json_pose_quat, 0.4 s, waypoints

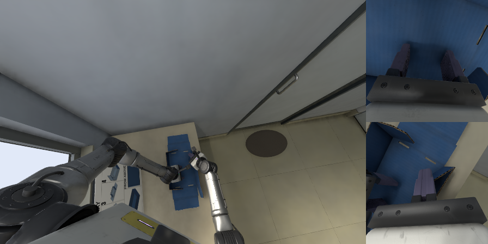R 342 20 81, 23 64 -73, 94 -34 0, 0. L 219 47 21, 21 -30 -93, -82 -58 0, 59. Base. Head 23 69. Camera 212 22 996, 33 14 -93, 39 -92 0
{"right": {"position": [0.342, 0.020, 0.081], "rotation": [0.208, -0.761, -0.537, -0.299], "gripper": 0.000}, "left": {"position": [0.219, 0.047, 0.021], "rotation": [0.087, 0.872, -0.451, 0.168], "gripper": 0.059}, "base": [0.000, 0.000, 0.000], "head": [0.405, 1.201]}

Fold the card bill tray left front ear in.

{"right": {"position": [0.297, -0.050, 0.100], "rotation": [0.202, -0.779, -0.505, -0.313]}, "left": {"position": [0.219, 0.046, 0.012], "rotation": [0.088, 0.871, -0.452, 0.172]}}
